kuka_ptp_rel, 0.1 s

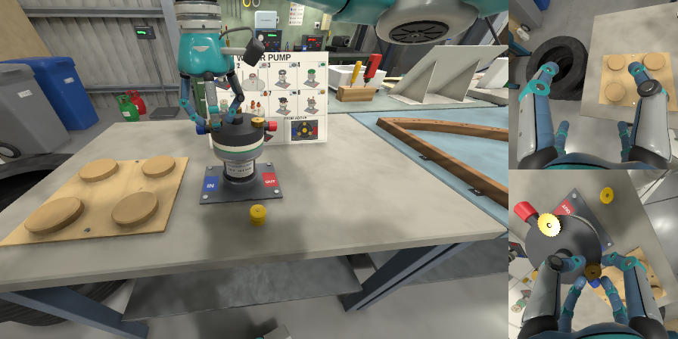R joints 69 27 -57 88 -108 101 168, 468 -84 191, 0 -1 -100, 16 99 -1, 34, tips 0 -24 123, 24 0 123, 0 24 123, -24 0 123. L joints 79 87 -82 140 -136 69 25, 451 313 284, 71 5 -71, 37 -88 30, 122, tips 0 68 123, 68 0 123, 0 -67 124, -68 0 123. Torso joints 533. Base. Head -23 39. Camera 155 -33 318, 72 -30 -63, -38 -92 0

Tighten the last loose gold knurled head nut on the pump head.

R: PTP_REL {A1 0.71, A2 0.39, A3 -0.81, A4 -0.04, A5 0.84, A6 -0.64, A7 -9.53}
R: GRIP(35.2)
L: GRIP(122.8)
